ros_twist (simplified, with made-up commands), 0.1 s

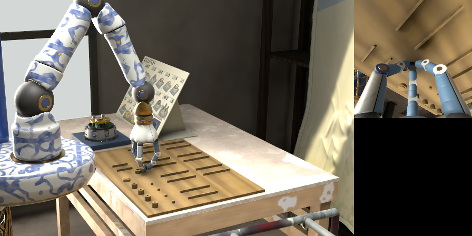R 395 103 32, 1 -1 -100, 54 -84 1, 14, tips 0 -17 146, 12 7 146, -12 7 146. Base. Camera 144 -1590 708, 20 94 -29, 98 -21 1

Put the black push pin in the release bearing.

twist: {linear: {x: 0.000, y: 0.000, z: 0.000}, angular: {x: 0.00, y: 0.00, z: 0.00}}
gripper: {position: 0.000}
thumb: {thumb_x: 0.000, thumb_y: 0.000, thumb_z: 0.000}
index: {index_x: 0.000, index_y: 0.000, index_z: 0.000}
middle: {middle_x: 0.000, middle_y: 0.000, middle_z: 0.000}
cmd_vel: {linear: {x: 0.000, y: 0.000}, angular: {z: 0.00}}
